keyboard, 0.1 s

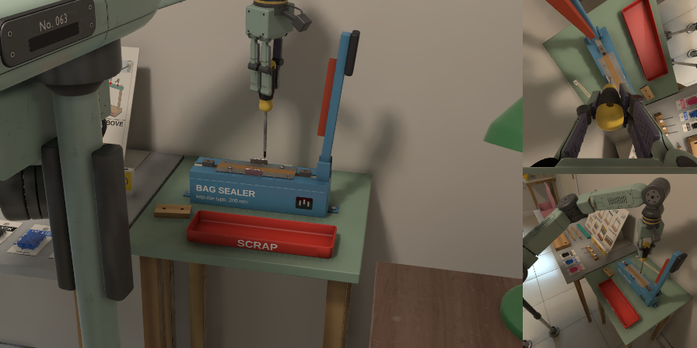R 23 385 1277, 0 100 3, -62 2 -79, 30. Base. Camera 642, 1 41 91, 100 -3 0

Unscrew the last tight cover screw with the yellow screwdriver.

> d4 w1 e12 x30
